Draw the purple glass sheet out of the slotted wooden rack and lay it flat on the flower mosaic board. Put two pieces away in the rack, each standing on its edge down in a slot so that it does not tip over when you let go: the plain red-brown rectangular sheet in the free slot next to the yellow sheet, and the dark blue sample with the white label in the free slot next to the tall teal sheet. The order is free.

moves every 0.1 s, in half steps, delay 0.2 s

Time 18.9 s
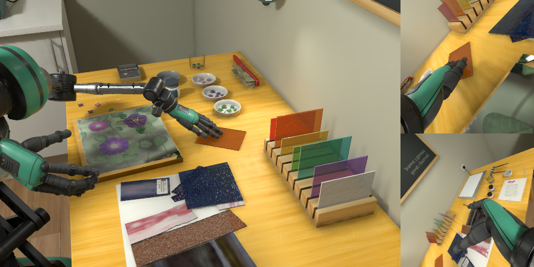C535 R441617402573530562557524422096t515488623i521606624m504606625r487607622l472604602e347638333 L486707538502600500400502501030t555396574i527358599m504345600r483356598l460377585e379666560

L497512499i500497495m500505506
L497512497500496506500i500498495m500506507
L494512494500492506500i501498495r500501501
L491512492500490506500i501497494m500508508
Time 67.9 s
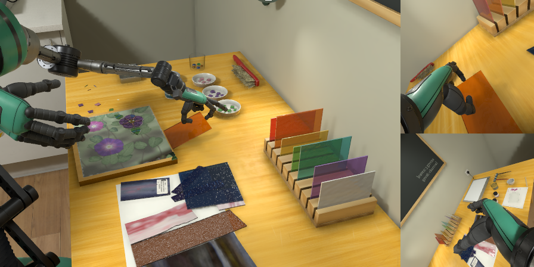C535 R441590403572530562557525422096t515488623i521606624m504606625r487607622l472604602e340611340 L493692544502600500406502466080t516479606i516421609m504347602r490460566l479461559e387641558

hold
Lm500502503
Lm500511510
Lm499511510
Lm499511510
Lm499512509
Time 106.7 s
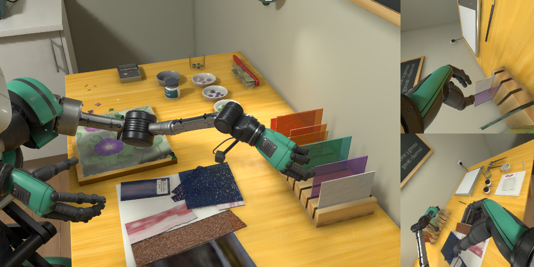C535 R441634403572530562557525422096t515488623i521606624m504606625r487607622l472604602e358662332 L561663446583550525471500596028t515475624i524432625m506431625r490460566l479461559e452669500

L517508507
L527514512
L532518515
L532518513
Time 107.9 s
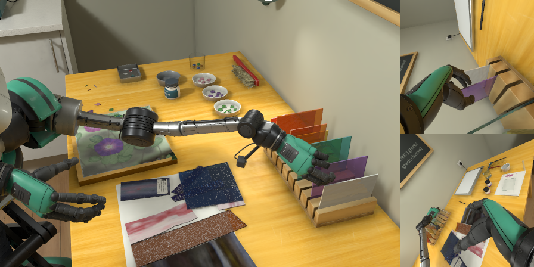C535 R441635403572530562557525422096t515488623i521606624m504606625r487607622l472604602e358662332 L575671451583550525471499596028t515475624i524432625m506431625r490460566l479461559e453663492

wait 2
Lt500495500i500504500m500505500
hold
Li500504500m500505500
Lt500496500i500504500m500505500
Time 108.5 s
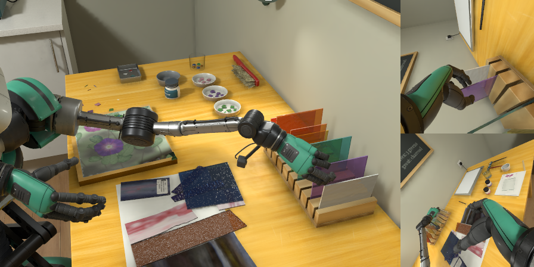C535 R441634403572530562557525422096t515488623i521606624m504606625r487607622l472604602e358662332 L575671452583550525471500596024t515473624i524434625m506434625r490460566l479461559e454662492

Lt500497500i500504500m500505500
Lt500497500i500504500m500505500
Lt500496500i500504500m500505500
Lt500496500i500504500m500505500
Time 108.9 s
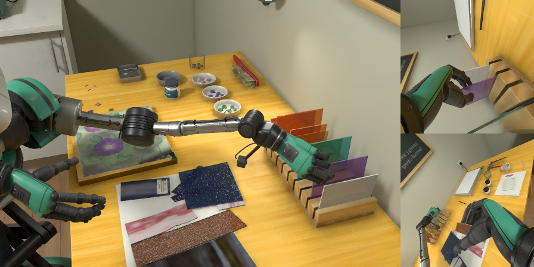C535 R441634403572530562557525422096t515488623i521606624m504606625r487607622l472604602e358662332 L575671452583550525471500596014t515468624i524439625m506440625r490460566l479461559e454662492

Lt500496500i500504500m500505500
Lt500496500i500504500m500505500
Lt500496500i500505500m500504500
Lt500498500i500505500
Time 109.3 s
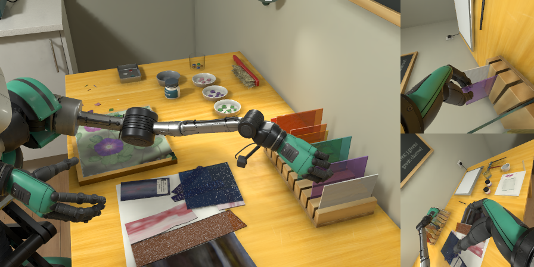C535 R441634403572530562557525422096t515488623i521606624m504606625r487607622l472604602e358662332 L575671452583550525471500596004t515464624i524444625m506446625r490460566l479461559e454662492

Li500501500
Lt501487495i498504497m499507496r500500499l500500499
Lt503476489i497509495m499511493r500500497l500500497
Lt504469485i497513494m499515491l501500497
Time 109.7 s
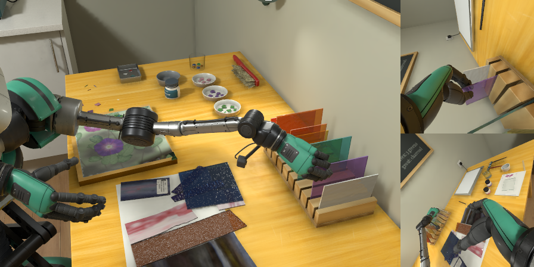C535 R441634403572530562557525422096t515488623i521606624m504606625r487607622l472604602e358662332 L575671451583550525471499596000t515462625i524447625m506448626r490460565l479461559e454662492

Lt504471486r500500497
Lt503472487r500500497l501499498
Ll500499498
Lr500500497l500500498
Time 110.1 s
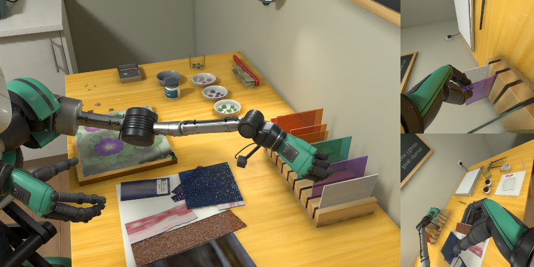C535 R441635402572530562557525422096t515488623i521606624m504606625r487607622l472604602e358662332 L575671452583550525471499596000t515461624i524448625m504449625r490460562l479460556e454662492

Lt503472486r500500497l500500498
hold
L497494499r500499498l500499498
L493488498
L489480499
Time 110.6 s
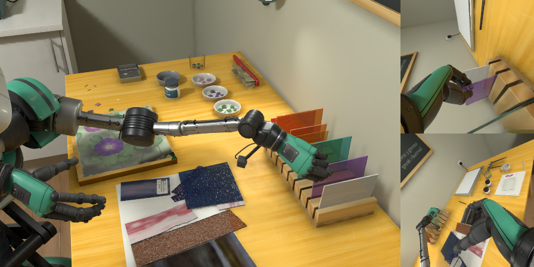C535 R441634403572530562557525422096t515488623i521606624m504606625r487607622l472604602e358662332 L575671451583550525472499596000t515460624i524448625m504449625r491460558l479460553e454662492

L482474497r499499499l500499499
L475468494
L463468489
L449468485m501515491r500498499
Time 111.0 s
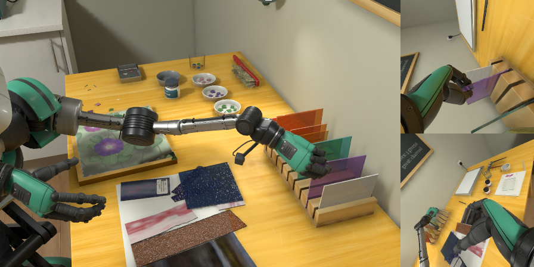C535 R441634403572530562557525422096t515488623i521606624m504606625r487607622l472604602e358662332 L572667451583550525472500596000t515460624i524448625m504449625r490459557l478459551e453664495

L437468483
L430472481
L423480479
L417486479
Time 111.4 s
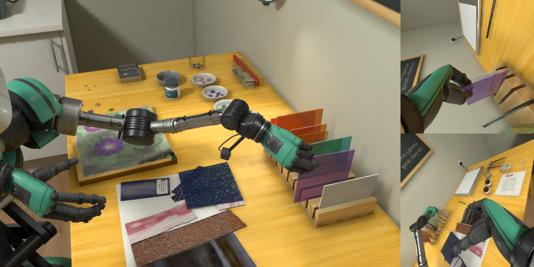C535 R441635403572530562557525422096t515488623i521606624m504606625r487607622l472604602e358662332 L562661448583550525472500596000t516460624i524448625m506448625r490457556l478458551e452668500

L417492477
L421494478
L439496482
L463498491
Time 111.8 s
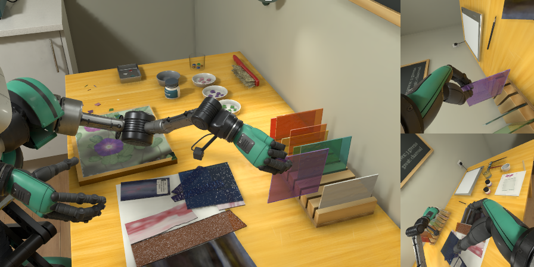C535 R441634403572530562557525422096t515488623i521606624m504606625r487607622l472604602e358662332 L545658443583550525472500596000t516460624i524448625m506448625r490457556l478458551e449673506

L484498497
Lt501473487i496513494m499515491
L497498499
hold
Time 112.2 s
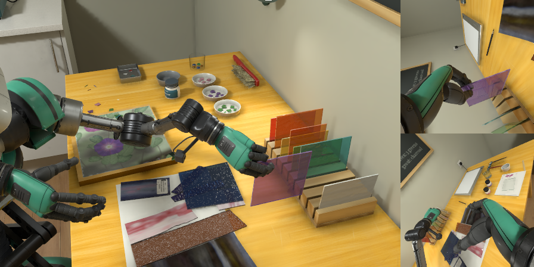C535 R441634403572530562557525422096t515488623i521606624m504606625r487607622l472604602e358662332 L536657441583550525471500596000t516460624i524448625m506448625r490457556l478458551e448675508

hold
R498492501 L498490501e499490504
R494474502499500498500e490470501 L496470501501500497500e494472502
R493456504e480448503 L496448501499500496500e489454497
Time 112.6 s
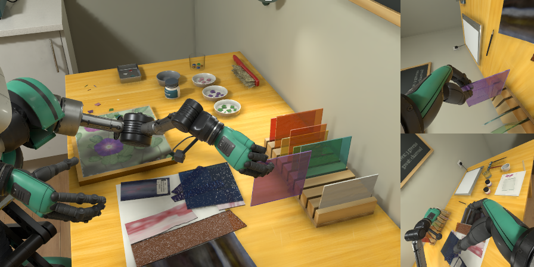C535 R441634403572530562557525422096t515488623i521606624m504606625r487607622l472604602e358662332 L536657441583551525471500596000t515460624i524448625m505448625r490457556l478458551e448675508

R493446504e477440506 L494442502e485446494
R496450501e477444508 L496450501e485446494
R501460497e477452508 L500462500e485450494
R505474496e475460506 L503476497503500501500e484456495
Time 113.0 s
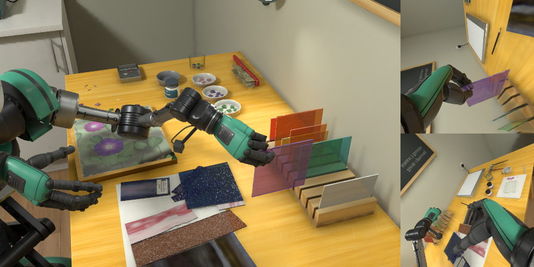C535 R440626403573529562557524422096t515488623i521606624m504606625r487607622l472604602e355653333 L536648441583549524471501596000t515460624i524448625m505448625r490457556l478458551e447667507

R505492496501500502500e478476505 L503496497e486472496
L502504499
R502504499
R502500499
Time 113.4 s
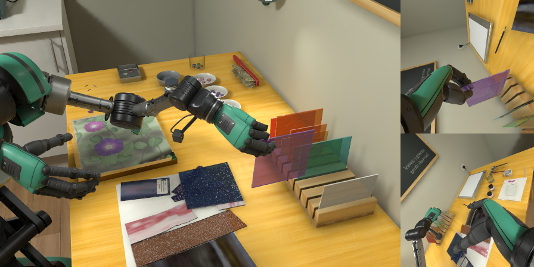C535 R441620403572530562557524422096t515488623i521606624m504606625r487607622l472604602e350644334 L536642441583550525471500596000t515460624i524448625m505448625r490457556l478458551e443657506

hold
hold
L493494504501500502500
L488498508501498504500
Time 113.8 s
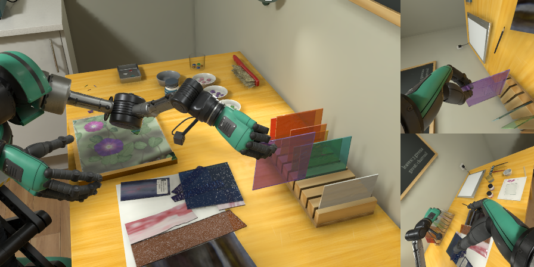C535 R441620402572530562557525422096t515488623i521606624m504606625r487607622l472604602e350645334 L537643440583550525471499596000t515460624i524448625m505448625r490457556l478458551e443658506

L470502523503496509500
L448506540508492518500t500473487m500516490
L430508555511490526500
L422512562514488529500
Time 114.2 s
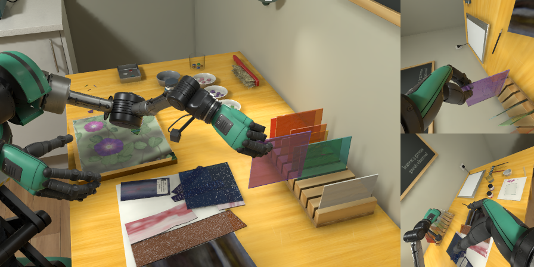C535 R441620402572530562557525422096t515488623i521606624m504606625r487607622l472604602e350645334 L532644444579554528469496595000t515460624i524448625m505448625r490457556l478458551e443658510

L418512565515488531500m499515491
L418512563513488534500
L418512565513486534500
L420514564515486531500
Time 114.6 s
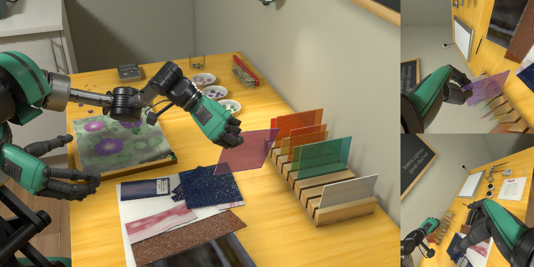C535 R441620403572530562557524422096t515488623i521606624m504606625r487607622l472604602e350645334 L514647458564566539465480591000t515460624i524448625m506448625r490457556l478458551e441657518

L420514564515488531500e491482543
L418514565513488534500e489462561
L418514565513486534500e483448569
L418514565515486533500e475442571
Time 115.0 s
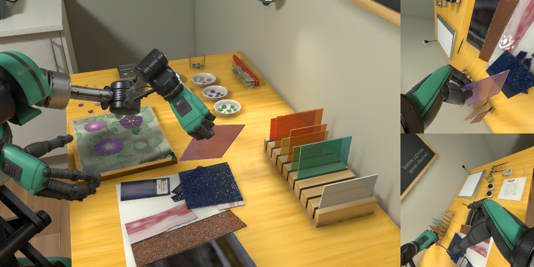C535 R441620402572530562557524422096t515488623i521606624m504606625r487607622l472604602e350645334 L499650470547573549463466586000t515460624i524448625m505448625r490457556l478458551e439656525

L418514565513488534500e470444567
L419516567513488534500e466458558
L419516567513486534500e463468552
L418516565513486534500e458464552
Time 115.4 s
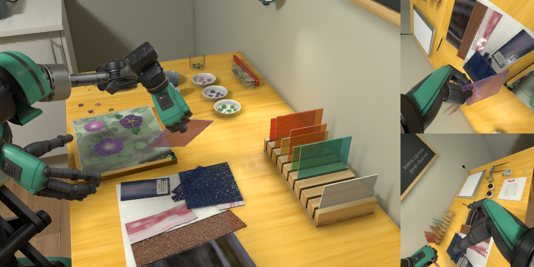C535 R441620403572530562557524422096t515488623i521606624m504606625r487607622l472604602e350645334 L478654486522576561466448578000t515460624i524448625m505448625r490457556l478458551e432642544

L418516565513486534500
L418516565513486534500
L422516564513488532500
L427518558512488530500
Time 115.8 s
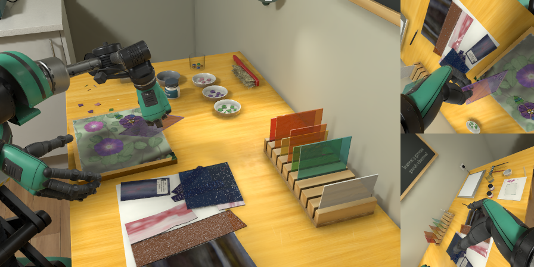C535 R441620403572530562557524422096t515488623i521606624m504606625r487607622l472604602e350645334 L462657499502573568472435571000t515460624i524448625m505449625r490457556l478458551e424636553

L445520544508490523500
L466524526505494515500
L485528513503496508500
L495530504i496514493m500515491
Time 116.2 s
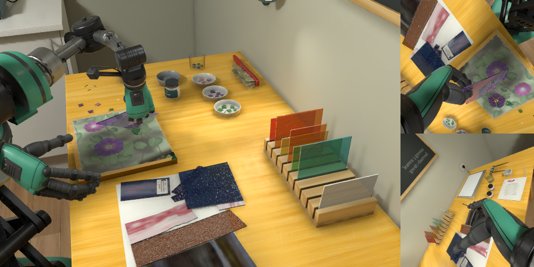C535 R441620403572530562557524422096t515488623i521606624m504606625r487607622l472604602e350645334 L447661511483566573481425563000t515460624i524448625m505449625r490457556l478458551e410619562

L498528501
L498526501
L500518500
L500510500
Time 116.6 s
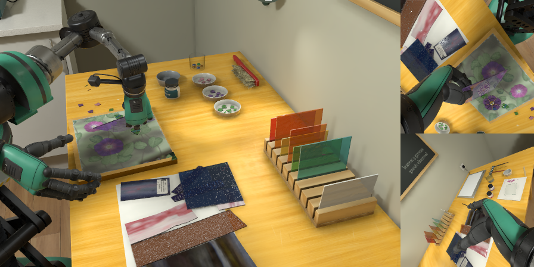C535 R441620403572530562557524422096t515488623i521606624m504606625r487607622l472604602e350645334 L445668512479565573482424562000t515461624i524448624m505449625r490457556l478458551e408616562

hold
L500500500
hold
hold
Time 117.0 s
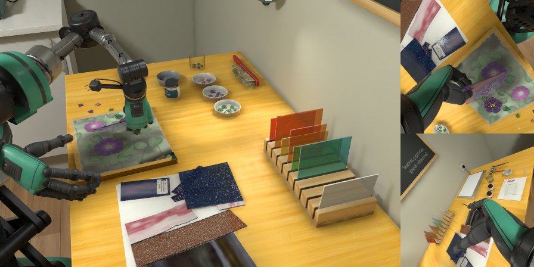C535 R441620403572530562557524422096t515488623i521606624m504606625r487607622l472604602e350645334 L445671512479565574482424562000t515461624i524448624m505449625r490457556l478458551e408616562

L500500500t500481492i497509496m500510494
L499504498t500495499i499502499m500502499
L501510496498500501500t500501500i500499500m500499500
L500514494t500501500i501499500m499499500
L502518493498500501500t500502500i500498500m500498500
L501522491497500499500t500502500i500498500
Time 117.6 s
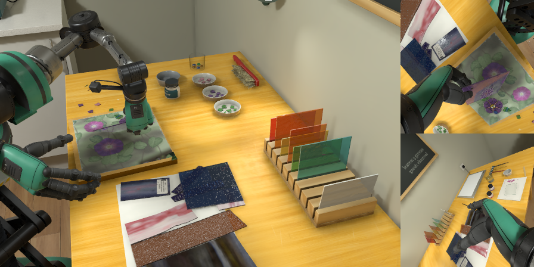C535 R441620403572530562557524422096t515488623i521606624m504606625r487607622l472604602e350645334 L445672512479565573482424562000t515462624i524447625m505447625r490457556l478458551e408616562

L501522491496500499500t500507500i500493500m500491500r500501502l500501501
L501522491496500499500t500511500i500486500m500487500r500503503l500500503
L502520493495500497500t500516500i500483499m500484500r500501505l500501504
L502520493493500498500t500513500i500480499m501487500r500501503
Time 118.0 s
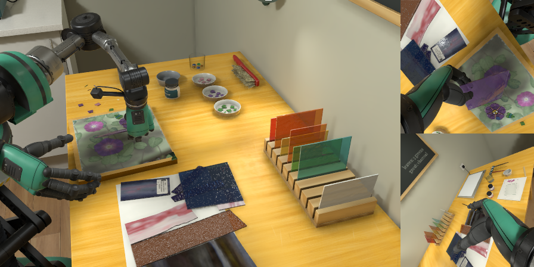C535 R441620403572530562557524422096t515488623i521606624m504606625r487607622l472604602e350645334 L445676510479566572482425564007t515465624i524443625m505444625r490457556l478458551e410618562

L500520494491500497500i498483498m501489499r500500502l501502505
L501522496489500497500i497488499m501495500r500500502l501502503
L501520496488500496500r500500502l501501503
L499518498486500496500i499500501m500501500r500500502l500500502
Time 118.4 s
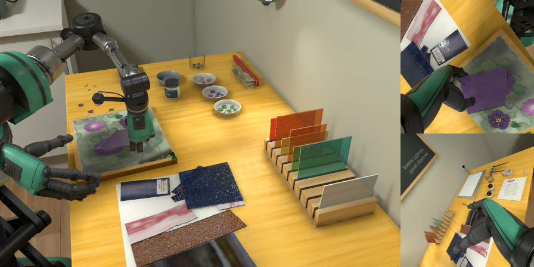C535 R441620403572530562557524422096t515488623i521606624m504606625r487607622l472604602e350645334 L446681508480570569481429567043t515480624i524420624m506426625r490459561l478460556e409617562

L498516501484500495500i499503501r500500502
L497516503481500494500i499506501r500500502
L497514505482500496500i500507501m500501500r500500502
L497512505482500496500i501507501
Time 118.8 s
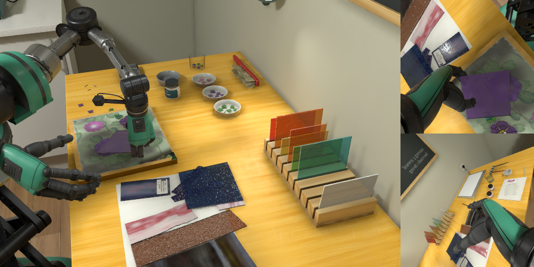C535 R441620403572530562557524422096t515488623i521606624m504606625r487607622l472604602e350645334 L446687508483578560479438575047t515482624i521416624m506424625r490459564l478461559e403611563

L499508503i502506501r500501502
L499502503495500497500i501505501
L501500502497500499500i501505500
hold
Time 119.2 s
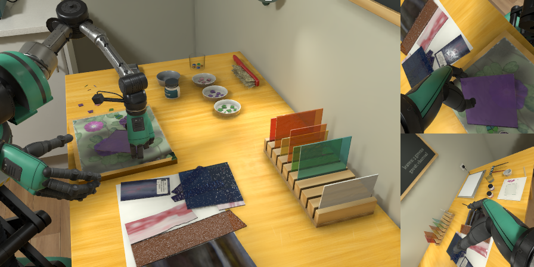C535 R441620403572530562557524422096t515488623i521606624m504606625r487607622l472604602e350645334 L446689508485584552477446581044t515482624i522421625m506424625r490460565l478461559e399608564

L498500501i501504500
L498500501
hold
L500504500
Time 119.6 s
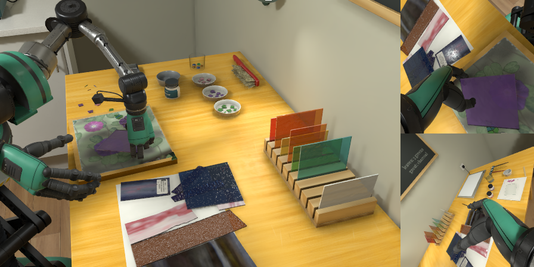C535 R441620403572530562557524422096t515488623i521606624m504606625r487607622l472604602e350645334 L446689508486585551477447582042t515482624i524425626m506425625r490460566l478461559e398608564

L500508500i499501499
L500510500
L500510500
L498512501
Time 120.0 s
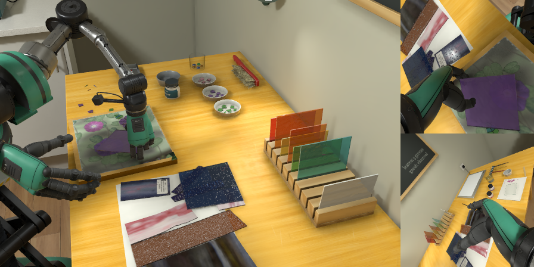C535 R441620403572530562557524422096t515488623i521606624m504606625r487607622l472604602e350645334 L446691508486585551477447581042t515482624i524426625m506425625r490460566l478461559e399608564

L498512501i501500500
L500498500i500499500
L499496503
Li500498500
